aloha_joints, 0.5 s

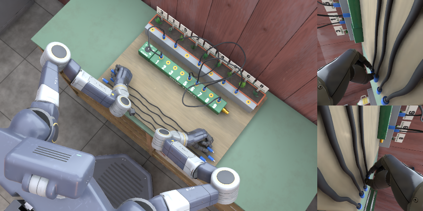R joints 27 78 -123 102 24 -107 70, 460 -248 25, 2 -81 -58, 100 2 1, 2, tips 15 34 125, 15 59 126, 7 44 74, -10 40 66, -21 39 60. L joints 35 74 -122 105 15 -105 63, 461 273 25, 3 81 -58, -100 4 0, 2, tips 15 -35 125, 15 -60 126, 6 -43 74, -10 -40 66, -22 -39 59. Torso joints 588. Base. Camera 170 -211 1363, 21 17 -96, 64 -77 1
[0.618, 1.294, -2.126, 1.830, 0.263, -1.835, 1.093, 0.02, 0.015, -0.035, 0.125, 0.015, -0.060, 0.126, 0.006, -0.043, 0.074, -0.010, -0.040, 0.066, -0.022, -0.039, 0.059, 0.469, 1.357, -2.154, 1.789, 0.415, -1.863, 1.218, 0.02, 0.015, 0.034, 0.125, 0.015, 0.059, 0.126, 0.007, 0.044, 0.074, -0.010, 0.040, 0.066, -0.021, 0.039, 0.060, 0.588, 0.000, 0.000, 0.000]

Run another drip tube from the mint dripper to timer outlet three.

[0.619, 1.292, -2.126, 1.830, 0.267, -1.829, 1.093, 0.00, 0.017, -0.046, 0.121, 0.017, -0.048, 0.122, 0.006, -0.043, 0.070, -0.010, -0.040, 0.062, -0.021, -0.039, 0.056, 0.473, 1.357, -2.155, 1.788, 0.417, -1.854, 1.216, 0.00, 0.016, 0.046, 0.120, 0.018, 0.046, 0.121, 0.007, 0.044, 0.070, -0.010, 0.040, 0.062, -0.020, 0.039, 0.056, 0.587, 0.000, 0.000, 0.000]
